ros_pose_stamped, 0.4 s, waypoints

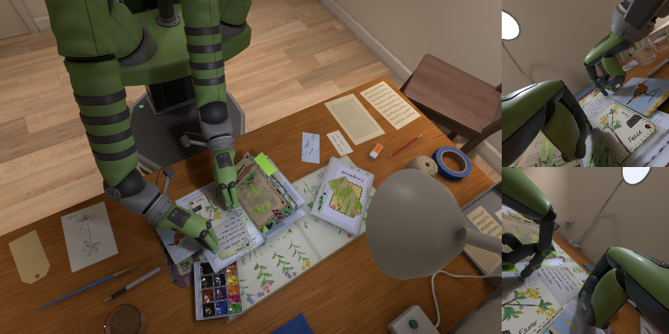R 765 -222 36, 45 22 -86, 73 46 50, 0, tips 22 48 91, 15 42 145, 7 34 81. L 692 -136 28, 50 -9 -86, -84 19 -51, 0, tips 22 -48 92, 15 -41 144, 7 -34 81. Camera 918 -281 734, -37 32 -87, 50 86 10
right_pose: {position: {x: 0.7647, y: -0.2221, z: 0.0356}, orientation: {x: 0.472, y: 0.842, z: 0.215, w: 0.149}}
right_gripper: {position: 0.0000}
right_thumb: {thumb_x: 0.0222, thumb_y: 0.0475, thumb_z: 0.0912}
right_index: {index_x: 0.0150, index_y: 0.0417, index_z: 0.1446}
right_middle: {middle_x: 0.0068, middle_y: 0.0335, middle_z: 0.0807}
left_pose: {position: {x: 0.6925, y: -0.1363, z: 0.0279}, orientation: {x: -0.602, y: 0.753, z: -0.200, w: 0.174}}
left_gripper: {position: 0.0000}
left_thumb: {thumb_x: 0.0224, thumb_y: -0.0480, thumb_z: 0.0916}
left_index: {index_x: 0.0152, index_y: -0.0414, index_z: 0.1436}
left_middle: {middle_x: 0.0066, middle_y: -0.0337, middle_z: 0.0809}

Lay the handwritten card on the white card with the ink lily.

right_pose: {position: {x: 0.7650, y: -0.2221, z: 0.0349}, orientation: {x: 0.473, y: 0.842, z: 0.214, w: 0.149}}
right_thumb: {thumb_x: 0.0222, thumb_y: 0.0480, thumb_z: 0.0910}
right_index: {index_x: 0.0143, index_y: 0.0416, index_z: 0.1446}
right_middle: {middle_x: 0.0068, middle_y: 0.0336, middle_z: 0.0806}
left_pose: {position: {x: 0.7041, y: -0.1356, z: 0.0271}, orientation: {x: -0.602, y: 0.753, z: -0.199, w: 0.174}}
left_thumb: {thumb_x: 0.0223, thumb_y: -0.0479, thumb_z: 0.0915}
left_index: {index_x: 0.0142, index_y: -0.0442, index_z: 0.1448}
left_middle: {middle_x: 0.0065, middle_y: -0.0337, middle_z: 0.0812}
